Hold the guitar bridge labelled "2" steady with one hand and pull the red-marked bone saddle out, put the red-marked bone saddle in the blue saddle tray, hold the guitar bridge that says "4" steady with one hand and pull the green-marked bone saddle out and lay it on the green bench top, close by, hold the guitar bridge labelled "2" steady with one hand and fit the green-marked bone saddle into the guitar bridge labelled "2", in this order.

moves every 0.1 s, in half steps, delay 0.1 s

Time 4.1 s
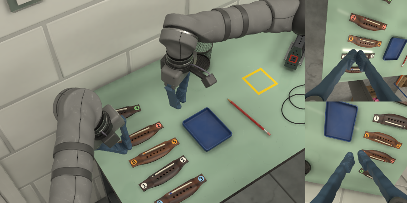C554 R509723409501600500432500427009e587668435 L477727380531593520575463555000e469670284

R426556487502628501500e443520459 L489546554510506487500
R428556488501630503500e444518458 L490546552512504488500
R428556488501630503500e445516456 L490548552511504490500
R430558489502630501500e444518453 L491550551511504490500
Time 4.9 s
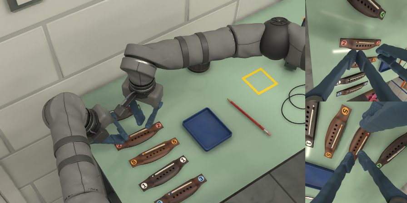C554 R487742405501600500418501557009e569673419 L474742396546585527572447545000e479680303

R476540498501604503500e482514475 L498532515508504491500
R487522499501566503500
L500508504
R498502499
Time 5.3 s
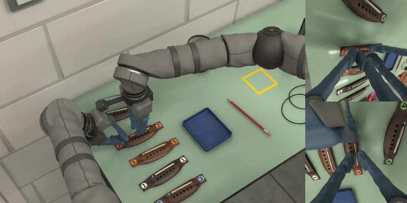C554 R484747405500600500452500588009e566675416 L474747398550582529571443542000e482681307

hold
L500500500
hold
R500502500 L500504500
R500514500 L499518497
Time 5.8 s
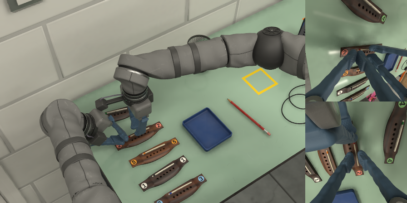C554 R484747405500600500453500588009e567675416 L474747398549582529571443542000e482682307

R500524500 L499534497
R498528499 L501540498
R498524499 L500536500
R500518500 L500522500
